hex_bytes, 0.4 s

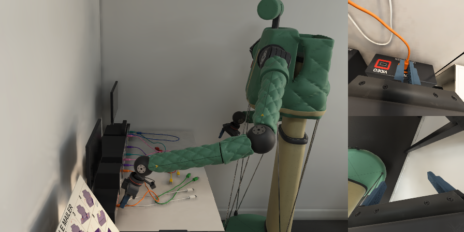R 404 894 2238, -31 93 19, -60 -35 72, 110. L -191 846 1328, -44 90 -3, 6 0 -100, 11. Base. Camera 889, 1 31 95, 100 -4 0

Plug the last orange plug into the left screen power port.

8008008008008008000008048077F98157FF7F4B87800800800
